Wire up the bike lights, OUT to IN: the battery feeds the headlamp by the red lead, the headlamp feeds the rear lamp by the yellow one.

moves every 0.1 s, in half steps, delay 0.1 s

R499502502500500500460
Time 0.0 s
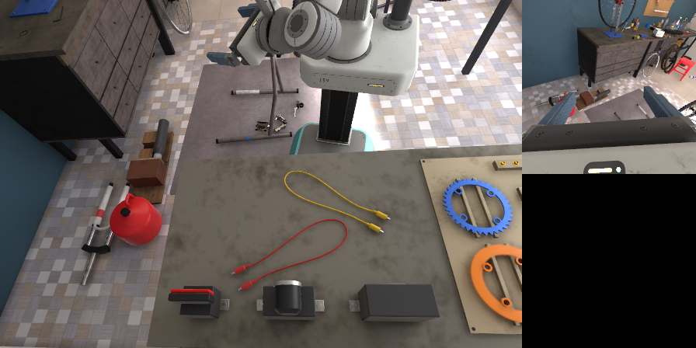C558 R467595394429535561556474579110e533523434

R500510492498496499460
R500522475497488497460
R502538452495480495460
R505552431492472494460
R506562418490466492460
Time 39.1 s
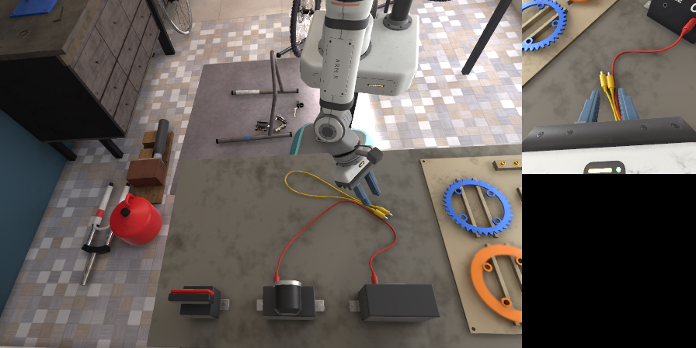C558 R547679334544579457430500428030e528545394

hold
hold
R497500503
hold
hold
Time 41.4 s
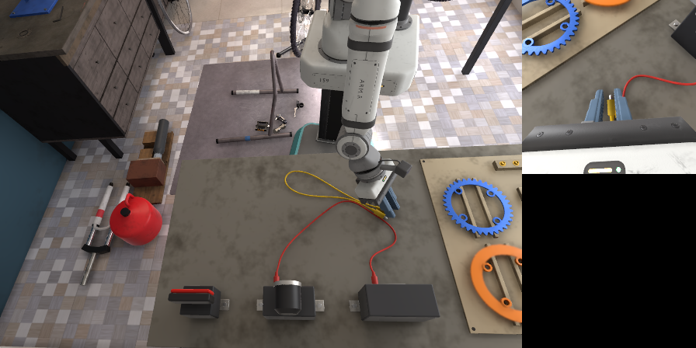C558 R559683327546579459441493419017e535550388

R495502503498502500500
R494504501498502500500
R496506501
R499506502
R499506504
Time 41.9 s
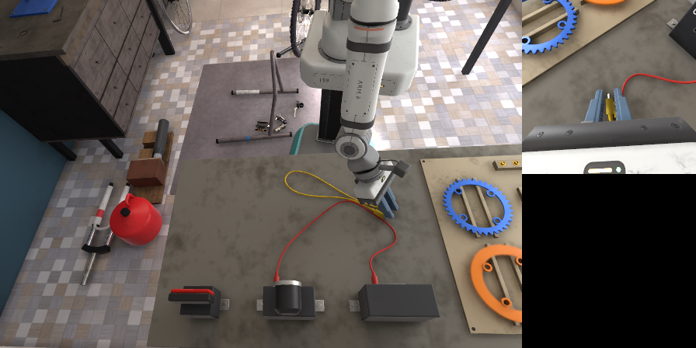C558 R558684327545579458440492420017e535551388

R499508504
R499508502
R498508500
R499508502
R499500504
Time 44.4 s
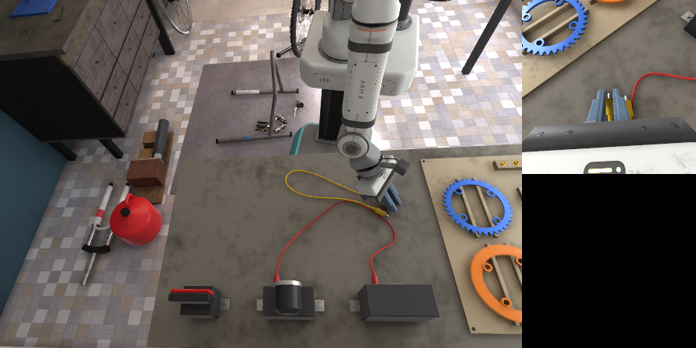C558 R561685331549578463440500420012e535551387

hold
hold
hold
R495500505
R488502511
R483502515
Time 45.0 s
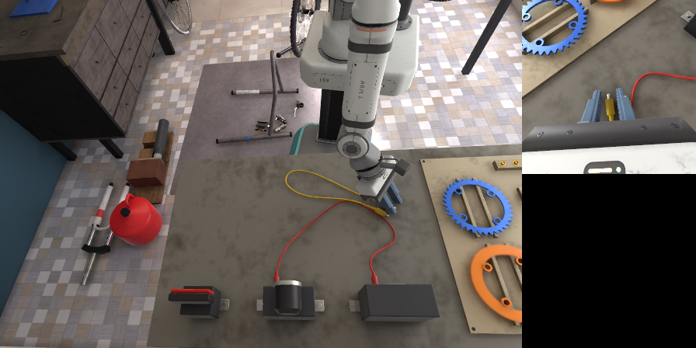C558 R561685331549579463440500420024e535551387

R483502515
R486502512
hold
hold
hold
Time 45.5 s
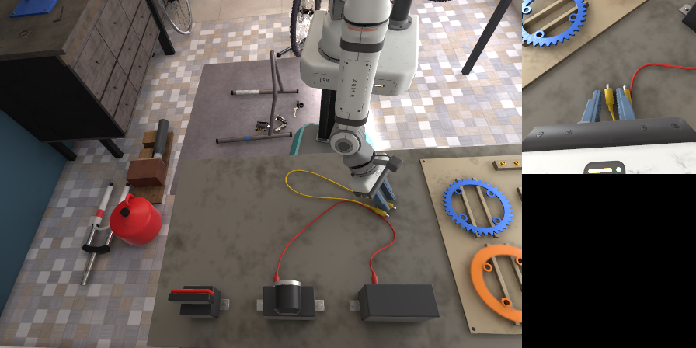C558 R558685333549579463440499420024e532551388

R499502502
hold
hold
R501502504
hold
hold
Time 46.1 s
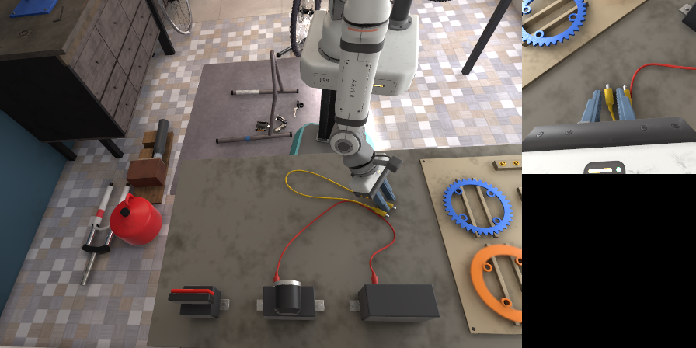C558 R558685333549579463440499420024e533551388

hold
hold
R497506503500494500500
R493510506500490500500
R493510504500492500500
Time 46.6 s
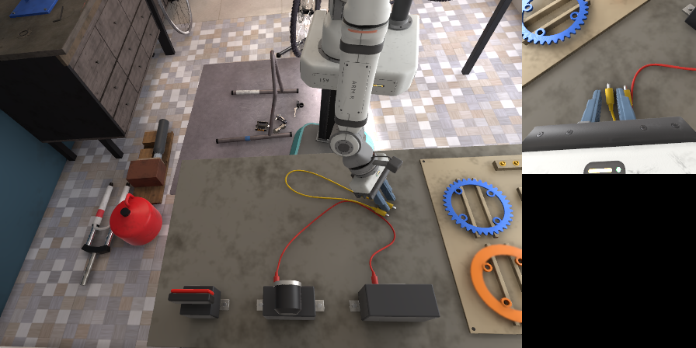C558 R558686334550579464442500418024e532551387

R497508503500496500500
R499508502500498500497
R499510502
R499510502500500500476
hold
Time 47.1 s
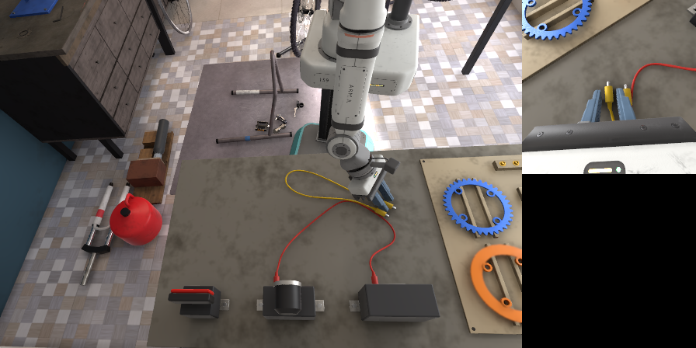C558 R558687334552578466445500416021e531552386

hold
R495510495500500502500
hold
hold
R487492491500504502500
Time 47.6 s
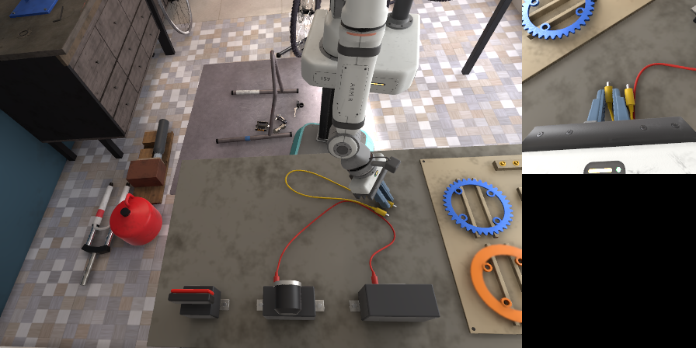C558 R558687335552578467446501416012e530553386

R480472486500508502500
R468456481500514498500
R456452480501522498500
R446456472503528497500
R435464463503532495500
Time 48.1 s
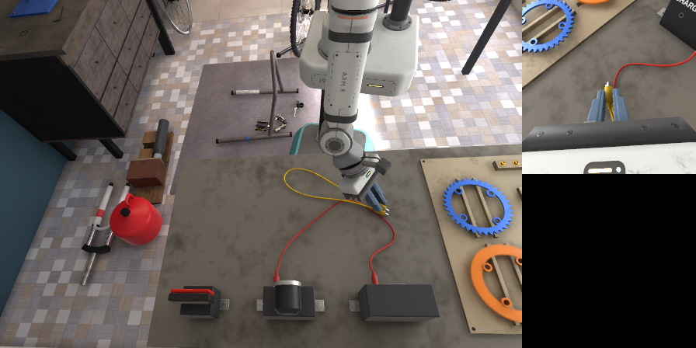C558 R550678329548579461435502424012e529548391

R425470457503534495500
R422472453503536495500
R423478455503536495500
R425484457503536495500
R423494457503536495500
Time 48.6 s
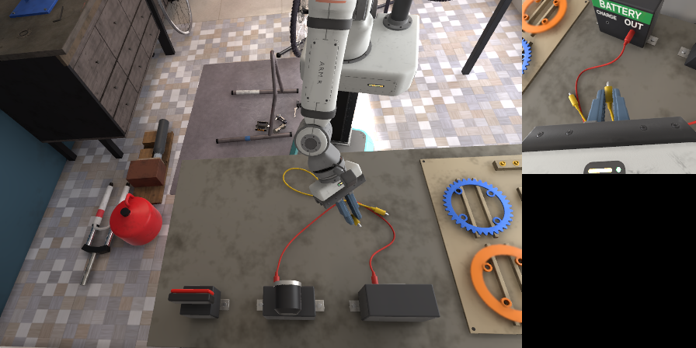C558 R530671317537578450415508449012e523545395

R423504455501536496500
R423512455501536496500
R423518455500536494500
R423520455500534494500
R427520454500534494500
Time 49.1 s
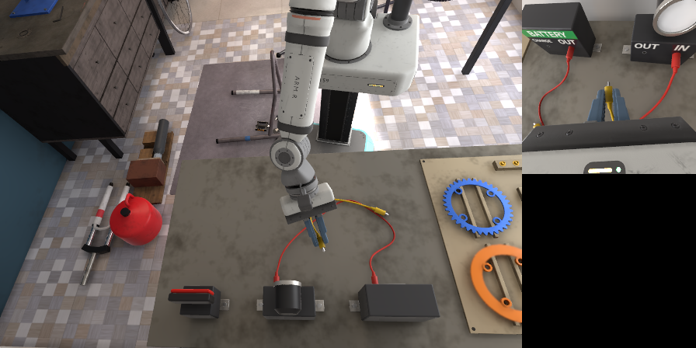C558 R510673304523578442403514480012e516551392

R443520454501528496500
R467520457500522498500
R485516463500516498500
R497512470500510498500
R500508485
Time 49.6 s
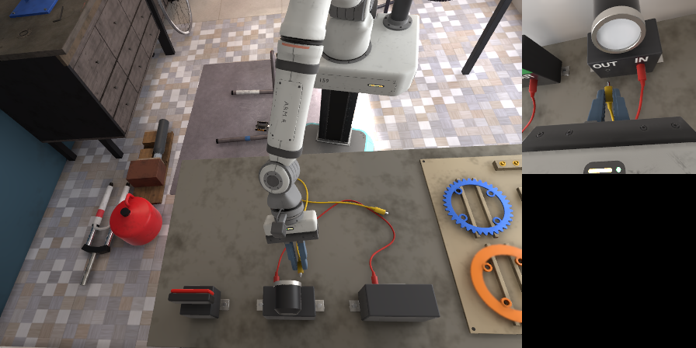C558 R499678292513578439402517501012e512559386

hold
hold
hold
hold
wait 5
R500500498
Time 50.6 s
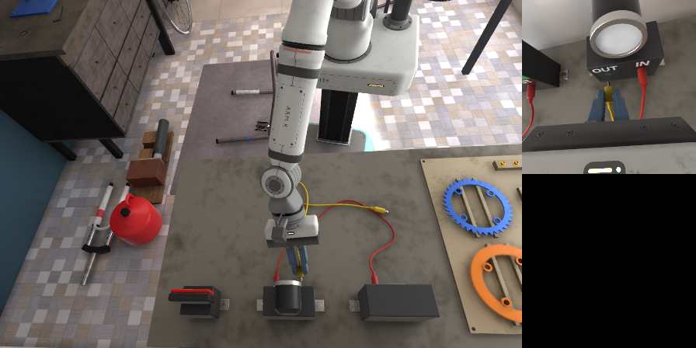C558 R499678291513578438402517501012e513561385

R499500494498502500500
R499502494
R500502494
R500502492
R500500492
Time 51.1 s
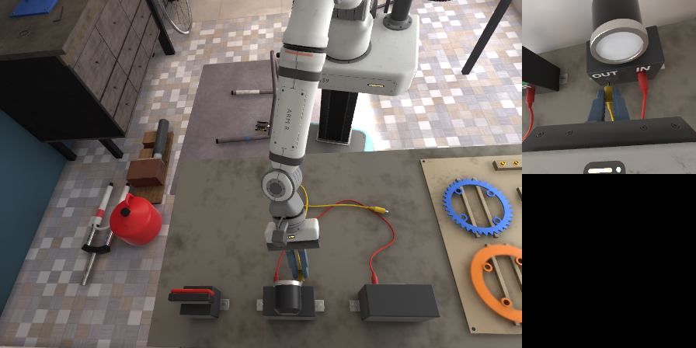C558 R499678288512577438402517502012e513562384

R498500492
R499500494
R500498492
R499498488
R499496486
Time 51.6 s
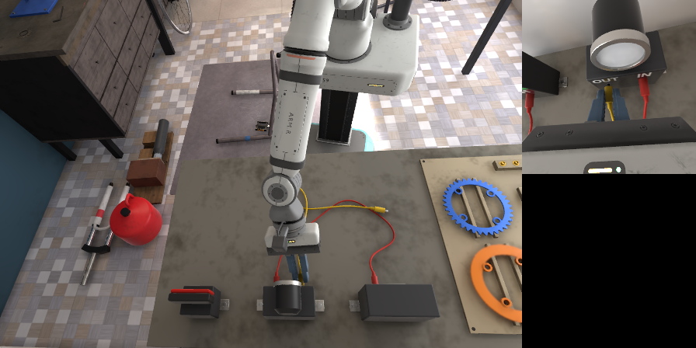C558 R499678286512578438402517502012e513563383

R498496484
R499496480
R500494482
R499494478
R498494474
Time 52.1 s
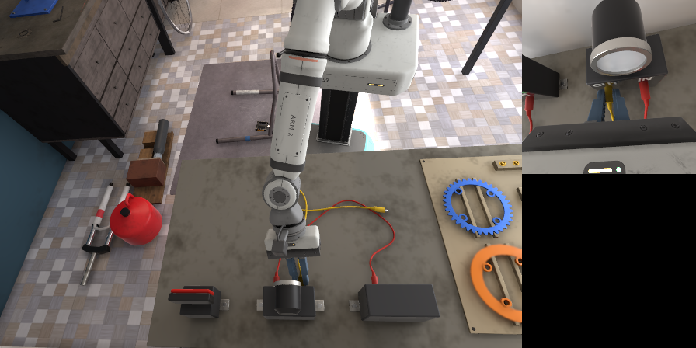C558 R499678285512579440401517502012e513564382

R498494467
R497494464
R499494463
R498506499500500500500
hold
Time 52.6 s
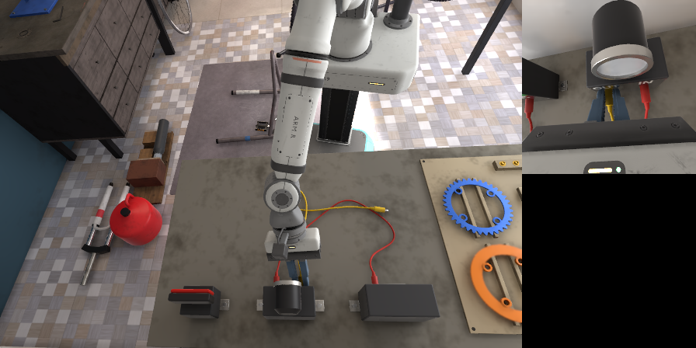C558 R499678284512579440401517503012e513566381

hold
hold
hold
hold
R498506499
R498506500
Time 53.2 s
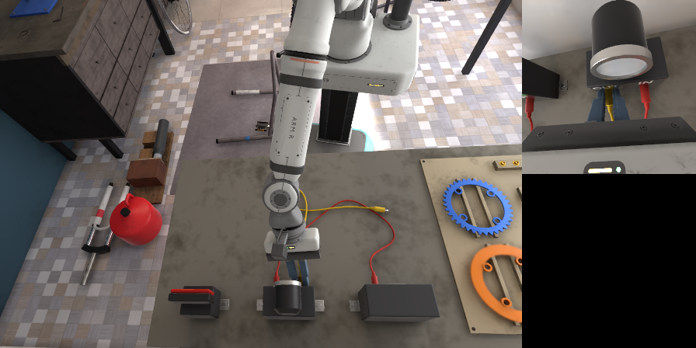C558 R499678284513579440402517502012e513565381

hold
hold
R498506507
R499506511
hold
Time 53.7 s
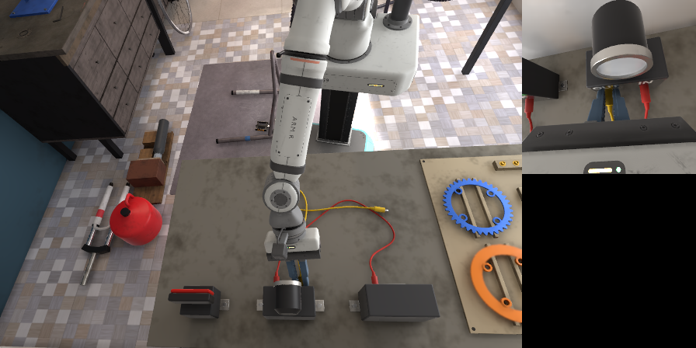C558 R499678284512579440401517502012e513564382

R497506511502500500518
hold
hold
hold
hold
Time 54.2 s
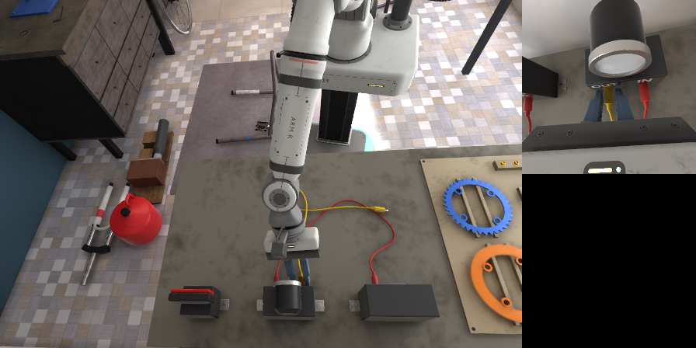C558 R498679284512579440402517502024e513564382

hold
R500500506
R500486518500498500500
R501470531498494500500
R509460543498488500500
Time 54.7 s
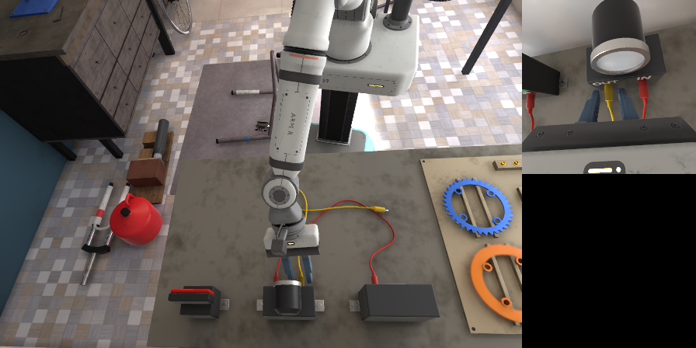C558 R499677286513579441401517501030e513563383

R519464551499482502500
R529476550497474503500
R536490547495466503500
R538496544495464503500
R542498545497464503500
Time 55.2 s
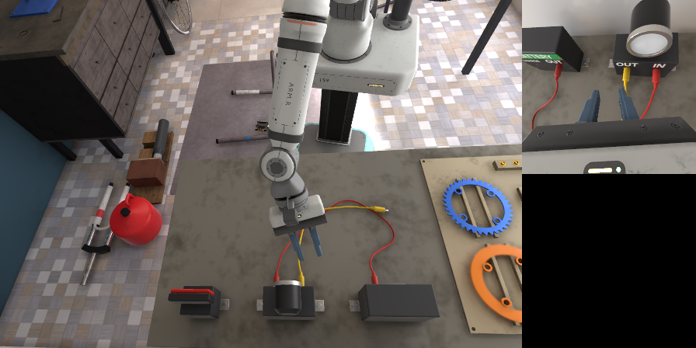C558 R506669298524578442403514478030e514553390

R542496545496464501500
R542498545494462501500
R542500545495462503500
R545500547495464503500
R545502547494464501500
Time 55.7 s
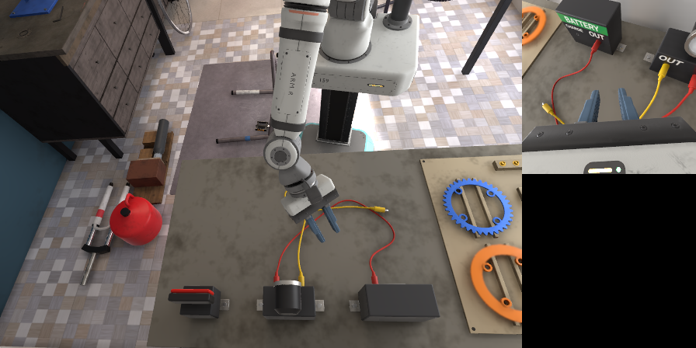C558 R518668309541576450416510447030e515550394

R545506549496464501500
R545508549496464499500
R547510548494464500500
R548512550494464500500
R548512550496464499500
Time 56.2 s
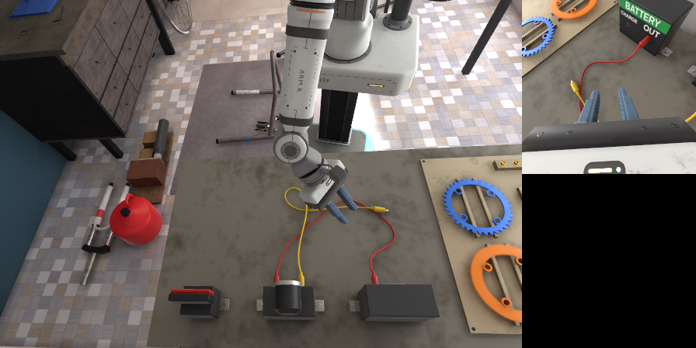C558 R531670322555574462438505422030e516549394

R545512549496462499500
R545514547494464500500
R542526537494466500500
R535536526496470499500
R523538511498478499500
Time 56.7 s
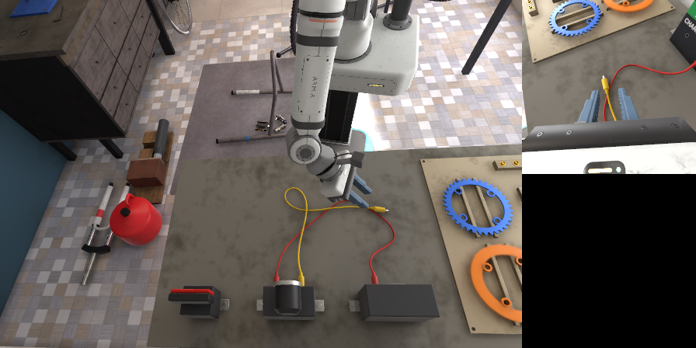C558 R543675333566572478467501406030e519550392

R516534504498484499500
R507520502
R500508502
R499500502500500500500
R499500502
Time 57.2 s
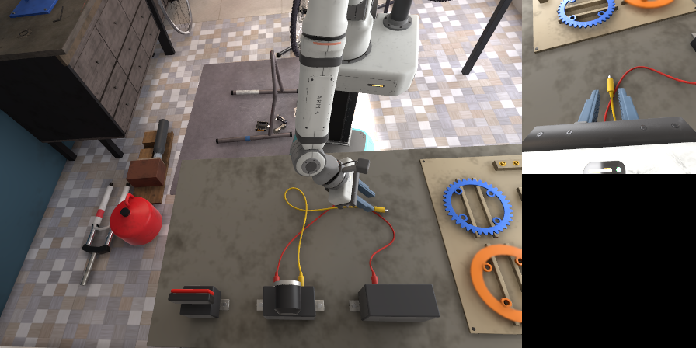C558 R546680333568571483476500403030e519556387

R500502502500500500489
R514508497500498500500
R529514491500496500500
R529520493500496500500
R520522499
R511516510
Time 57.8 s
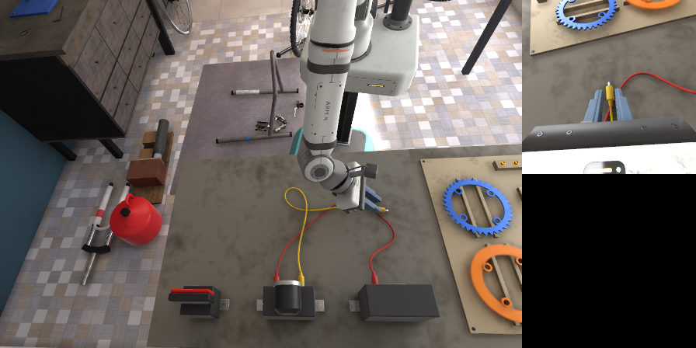C558 R551683331568572485479500402019e521558384

R504510517
R502506518
R500506515
R500510510
R499510504
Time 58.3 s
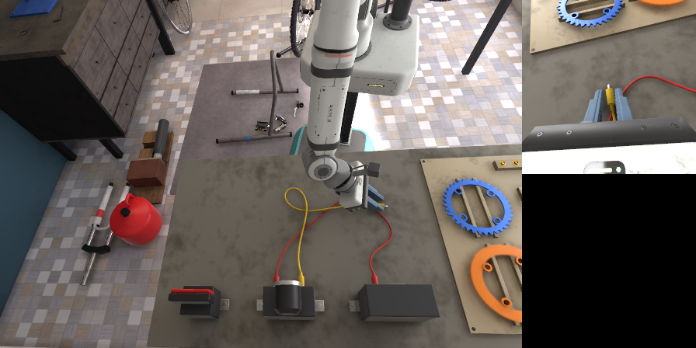C558 R553686334568572485479500402019e522559383

hold
R499508504502500500481
hold
hold
hold
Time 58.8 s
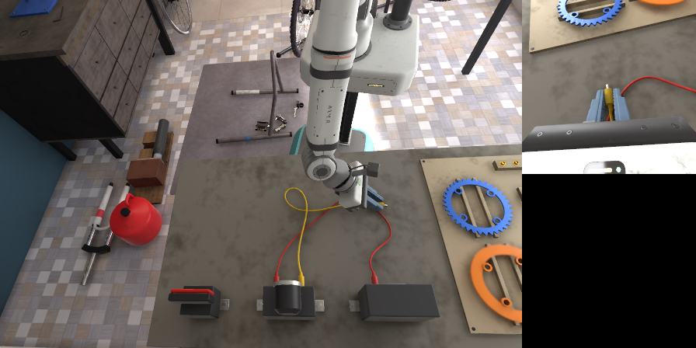C558 R553686334569571484479499402013e522559383

hold
hold
R500498510
R502488516
R506490523
R509498529
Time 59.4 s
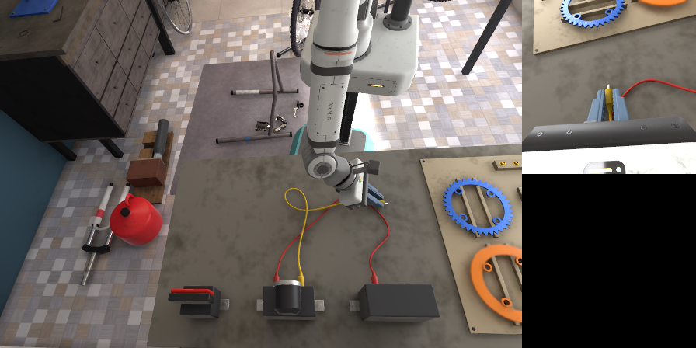C558 R553684336568571485479500402012e522558384

R506506523
R501510514
R500510506
R499504502500500500510
hold
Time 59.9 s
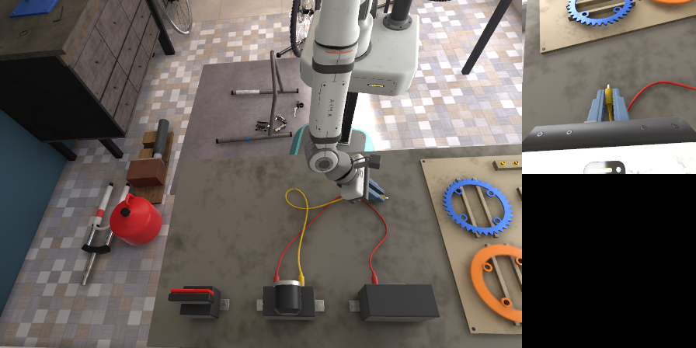C558 R555686339569571485479501402012e522557384

hold
hold
hold
hold
hold
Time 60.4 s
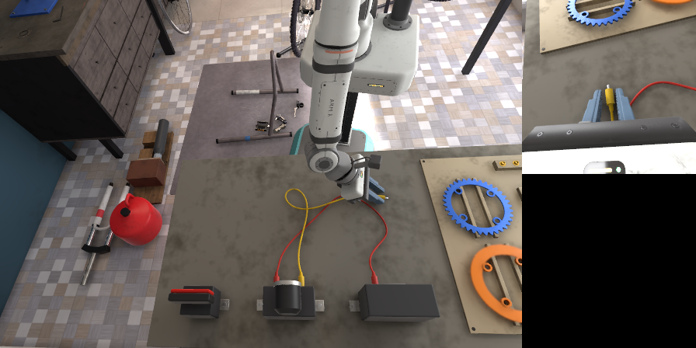C558 R555686339568571485479501402022e523557384

R497502503498494500500
R495504503498490500500
R495504503500490500500
R497504503500494500500
R497506503
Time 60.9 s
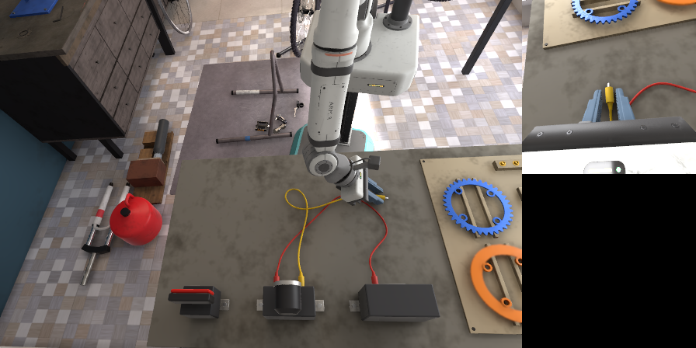C558 R554686339569571489485500401022e522558384

R499506502
hold
R499506502500500500478
hold
hold
R498506499
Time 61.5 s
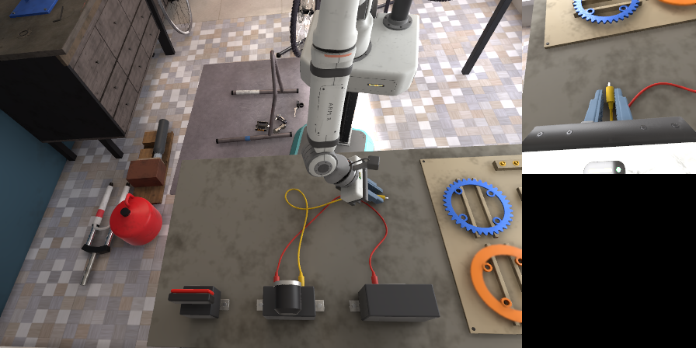C558 R554686340570571490485500401013e522559383

hold
hold
R491486498498502500500
R480466495500506500500
R460456489500516500500
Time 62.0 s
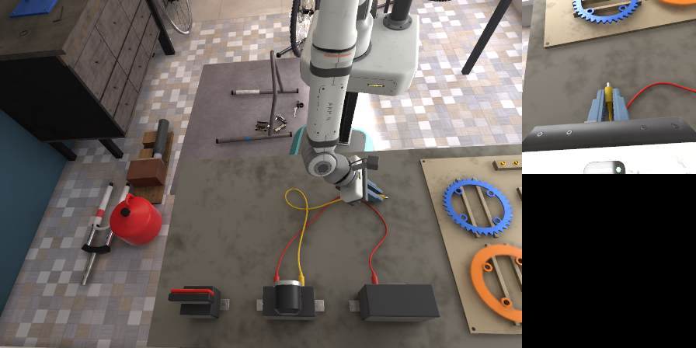C558 R553685339569571489485500401012e522558384

R437460481500524500500
R417468471502530500500
R403478466501532498500
R399480465501536498500
R399480465502536500500
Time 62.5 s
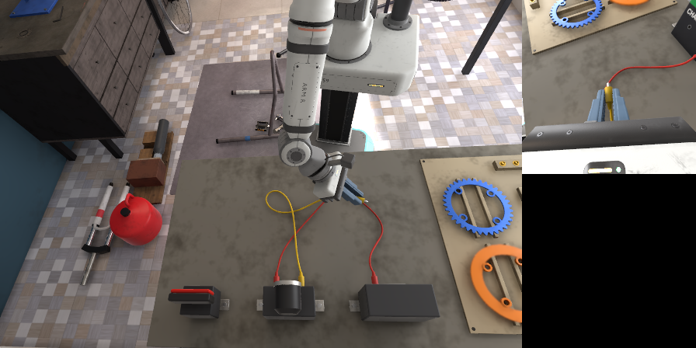C558 R536676333566571475463501407012e514552391

R399480465502536500500
R399482465502536500500
R399482465502536500500
R399484465500536500500
R399490465500538500500
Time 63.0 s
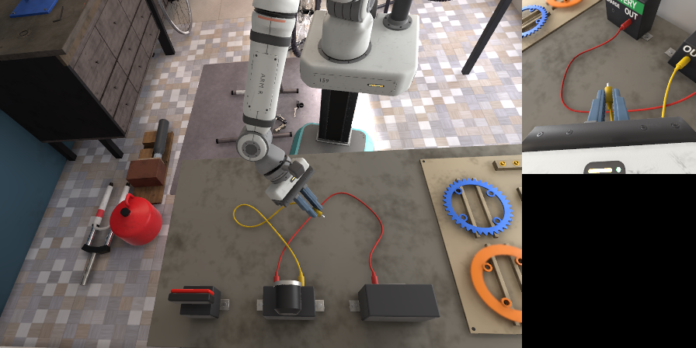C558 R509671323555571456435504424012e504552397

R399496465500536498500
R399504465500536498500
R397512466501536498500
R396514464500536498500
R398514464500536498500
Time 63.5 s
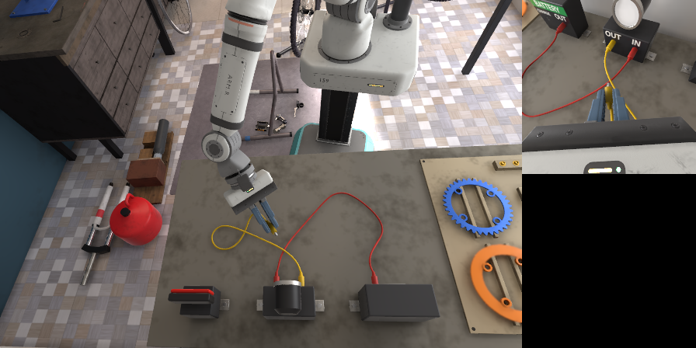C558 R481670313538571441413506451012e495558398

R399514465500536500500
R401514465500536500500
R399514465500536498500
R403514465500534498500
R424516461500530498500
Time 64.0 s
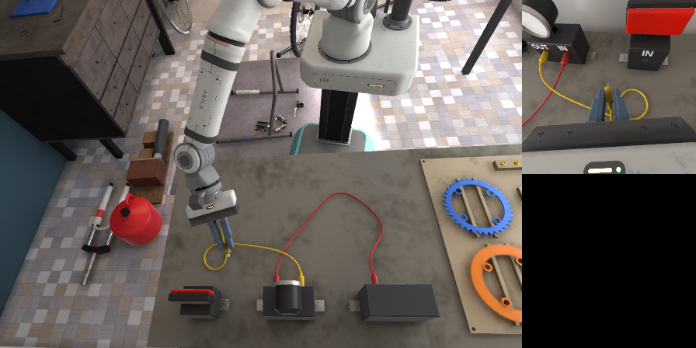C558 R454674303518571432402508481012e486568396

R451516461500524500500
R476516463500518500500
R494514468500510500500
R501510481500504500500
hold
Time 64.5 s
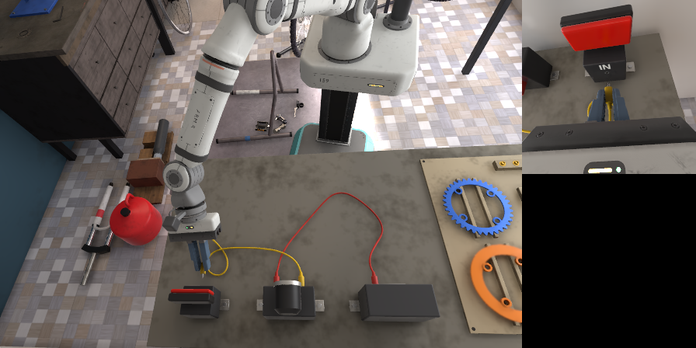C558 R442678293506571430400509501012e484577391

hold
hold
hold
R498502500498500500500
R500500498
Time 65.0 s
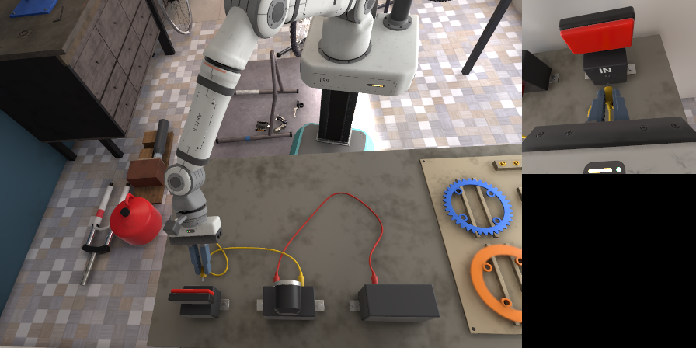C558 R442678292505571430400508502012e485578390

R501500496498502500500
R500500494
R500502494
R498502492
R498500492
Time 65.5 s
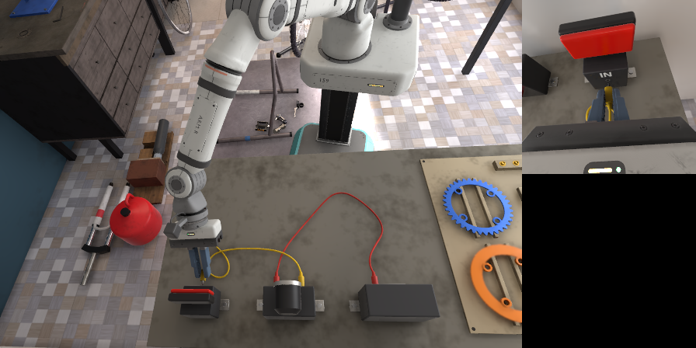C558 R442678289504571429400508502012e485578390

R500498492
R500498492
R498498490
R499498488
R498498484
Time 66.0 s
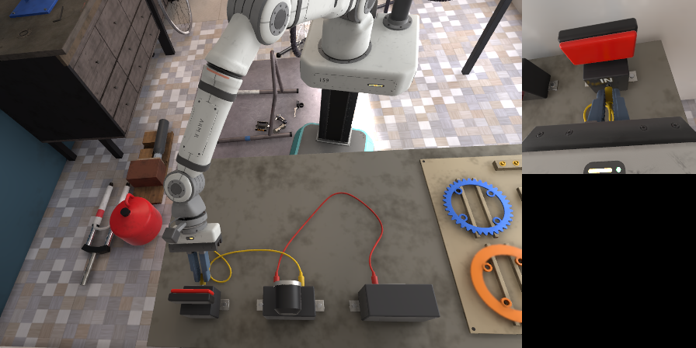C558 R442678287504571430400508502012e485580388

R497498480
R499498478
R498498474
R499498469
R498498467
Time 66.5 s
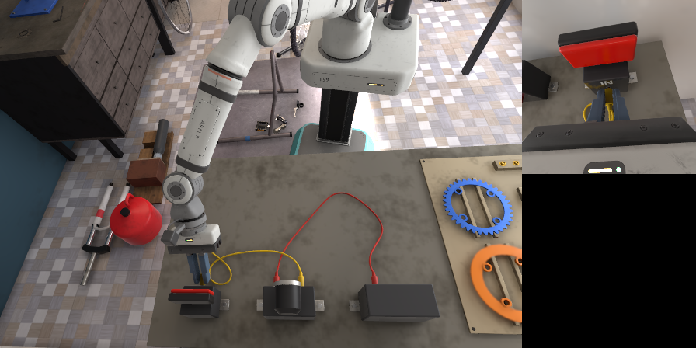C558 R442677286505572431400508502012e485582388

R500506498500500500500
hold
R499506502
hold
hold
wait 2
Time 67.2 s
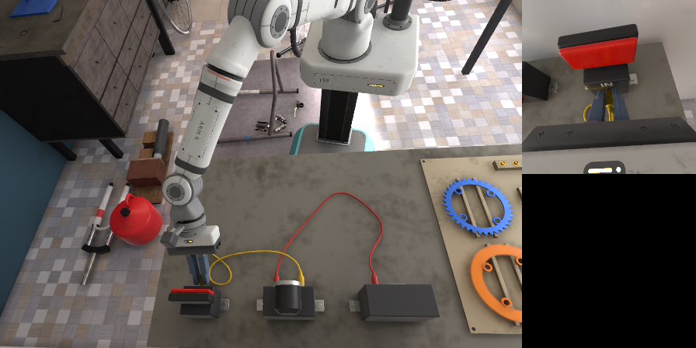C558 R442677286505572431400509502012e485581388

R499506502
R499506504
hold
hold
R499506504502500500510
R499506504502500500507
